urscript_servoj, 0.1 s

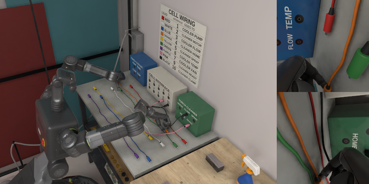R joints 122 24 -123 89 56 -83 53, 636 -244 13, 2 -71 -70, 100 3 1, 2, tips 13 34 125, 16 59 127, 6 44 74, -10 40 66, -22 39 59. L joints 124 47 -125 94 48 -76 43, 618 413 13, -3 71 -71, -100 -4 0, 1, tips 15 -34 124, 16 -57 126, 7 -44 65, -9 -41 57, -21 -41 52. Torso joints 173. Base. Camera -131 -1243 1215, 40 70 -59, 87 -49 0
servoj([2.1359, 0.4191, -2.1511, 1.5604, 0.9760, -1.4502, 0.9265]) # right
rq_move(249) # right
set_thumb([0.013, 0.034, 0.125]) # right
set_index([0.016, 0.059, 0.127]) # right
set_middle([0.006, 0.044, 0.074]) # right
set_ring([-0.010, 0.040, 0.066]) # right
set_little([-0.022, 0.039, 0.059]) # right
servoj([2.1628, 0.8190, -2.1743, 1.6357, 0.8318, -1.3341, 0.7497]) # left
rq_move(251) # left
set_thumb([0.015, -0.034, 0.124]) # left
set_index([0.016, -0.057, 0.126]) # left
set_middle([0.007, -0.044, 0.065]) # left
set_ring([-0.009, -0.041, 0.057]) # left
set_little([-0.021, -0.041, 0.052]) # left
set_torso([0.173])
set_base([0.000, 0.000, 0.0000])

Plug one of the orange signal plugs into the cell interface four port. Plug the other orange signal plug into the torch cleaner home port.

servoj([2.1403, 0.4226, -2.1470, 1.5563, 0.9902, -1.4546, 0.9169]) # right
rq_move(255) # right
set_thumb([0.019, 0.068, 0.109]) # right
set_index([0.023, 0.024, 0.109]) # right
set_middle([0.007, 0.044, 0.071]) # right
set_ring([-0.010, 0.040, 0.063]) # right
set_little([-0.020, 0.039, 0.056]) # right
servoj([2.1716, 0.8191, -2.1696, 1.6361, 0.8435, -1.3397, 0.7381]) # left
rq_move(255) # left
set_thumb([0.019, -0.062, 0.111]) # left
set_index([0.022, -0.028, 0.110]) # left
set_middle([0.007, -0.045, 0.063]) # left
set_ring([-0.010, -0.042, 0.056]) # left
set_base([0.000, 0.000, -0.0001])
